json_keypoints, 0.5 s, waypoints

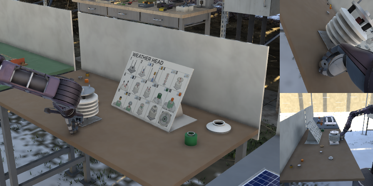R 454 -223 15, 3 0 -100, 97 26 3, 21, tips 12 23 105, 20 56 106, 5 57 105, -8 34 55, -18 33 50. Base. Camera -741 -1252 791, 81 46 -36, 49 -87 -1
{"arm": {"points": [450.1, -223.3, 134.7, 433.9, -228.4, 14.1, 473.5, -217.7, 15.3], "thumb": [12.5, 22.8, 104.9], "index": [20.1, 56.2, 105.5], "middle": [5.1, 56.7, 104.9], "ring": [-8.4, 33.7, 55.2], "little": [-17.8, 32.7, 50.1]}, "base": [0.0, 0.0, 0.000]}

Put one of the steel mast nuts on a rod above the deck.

{"arm": {"points": [450.3, -223.3, 134.6, 441.8, -226.3, 14.2, 465.8, -219.9, 15.0], "thumb": [13.6, 32.5, 101.8], "index": [19.6, 50.6, 104.5], "middle": [5.1, 54.2, 103.9], "ring": [-8.4, 33.6, 53.2], "little": [-17.8, 32.7, 48.1]}, "base": [0.1, -0.2, 0.000]}
